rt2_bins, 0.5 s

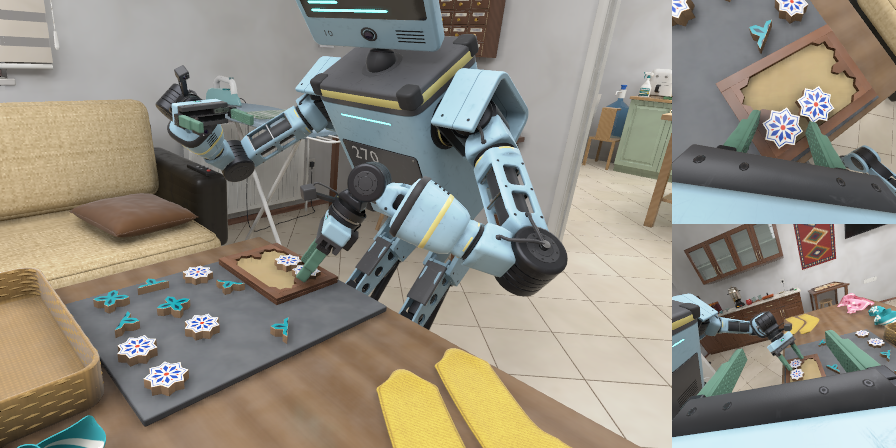R 506 -79 283, -8 99 -7, 100 7 -6, 110. L 470 169 43, 38 -36 -85, -68 -73 0, 65. Base. Camera 975 820 442, -62 -70 -35, -76 65 6

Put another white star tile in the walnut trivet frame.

0 128 128 128 128 128 128 0 154 108 144 125 126 100 105 128 128 128
